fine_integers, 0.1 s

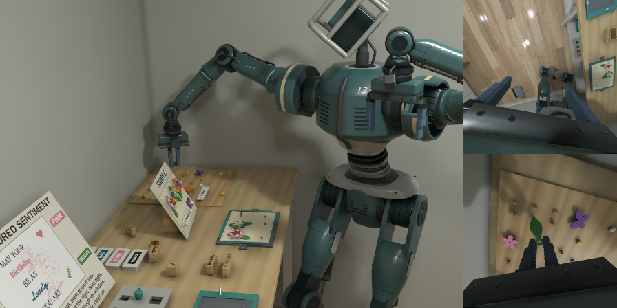R 153 -721 74, 0 -2 -100, -85 53 -1, 14. L 319 239 408, 0 0 -100, 0 -100 0, 110. Base. Camera 1506 762 790, -71 -62 -33, -65 76 -4
15269,-72062,7406,15182,-27371,259,1445,31855,23938,40766,31414,30,6,11000,0,0,0

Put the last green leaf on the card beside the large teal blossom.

16023,-70081,7506,17404,-26032,273,1029,31867,23914,40798,31410,28,10,11000,4,20,0
